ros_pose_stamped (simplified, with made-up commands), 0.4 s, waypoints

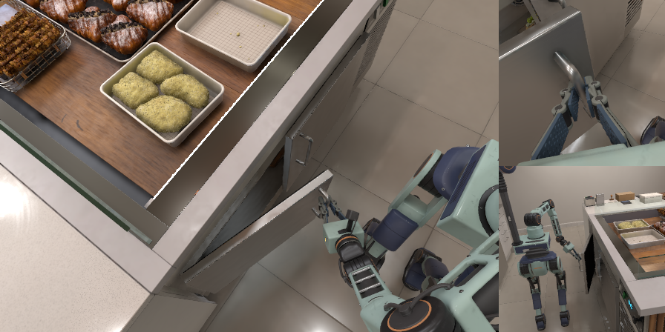R 104 -343 591, -57 -58 -58, -71 70 1, 12. Camera 458 -299 1577, -30 -29 -91, -58 81 -7
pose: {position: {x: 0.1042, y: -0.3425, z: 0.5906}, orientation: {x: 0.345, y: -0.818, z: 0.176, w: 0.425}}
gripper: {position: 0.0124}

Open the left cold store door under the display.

pose: {position: {x: 0.1363, y: -0.2821, z: 0.5947}, orientation: {x: 0.289, y: -0.839, z: 0.146, w: 0.437}}
gripper: {position: 0.0000}
